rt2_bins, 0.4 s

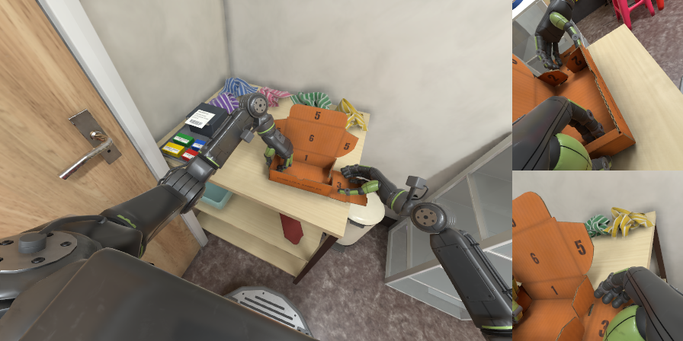R 520 -106 840, 3 86 -50, 100 -3 1, 65, tips 15 6 125, 21 87 126, 4 87 125, -12 88 121, -26 80 110. L 513 112 821, -7 9 -99, -4 99 10, 11, tips 15 -31 124, 22 -58 124, 6 -58 122, -10 -43 53, -22 -42 51. Base. Camera 89 25 1334, 59 22 -78, 35 -94 0

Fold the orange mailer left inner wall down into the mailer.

0 129 128 127 128 128 128 81 128 128 128 128 128 128 128 128 128 128 128 128 128 128 128 129 128 127 128 128 128 255 128 127 128 128 130 127 128 129 128 128 128 128 128 128 128 128 128 128
